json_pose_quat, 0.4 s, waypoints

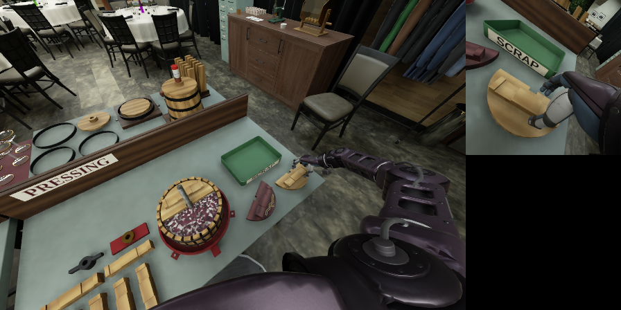R 437 -433 806, -8 19 -98, 91 41 0, 52, tips 13 7 104, 20 71 105, 5 71 105, -8 34 56, -18 33 50. Base. Head -14 52. Camera 123 -22 1446, 60 -15 -78, -25 -97 0
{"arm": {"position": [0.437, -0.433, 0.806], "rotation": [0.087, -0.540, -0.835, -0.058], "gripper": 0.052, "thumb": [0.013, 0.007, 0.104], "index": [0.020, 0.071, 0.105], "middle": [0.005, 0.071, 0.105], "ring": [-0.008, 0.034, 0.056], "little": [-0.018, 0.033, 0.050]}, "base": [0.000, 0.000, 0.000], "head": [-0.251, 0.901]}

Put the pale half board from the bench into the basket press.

{"arm": {"position": [0.437, -0.434, 0.790], "rotation": [0.087, -0.542, -0.834, -0.058], "gripper": 0.037, "thumb": [0.013, 0.013, 0.104], "index": [0.020, 0.063, 0.105], "middle": [0.005, 0.063, 0.105], "ring": [-0.008, 0.033, 0.056], "little": [-0.017, 0.033, 0.050]}}
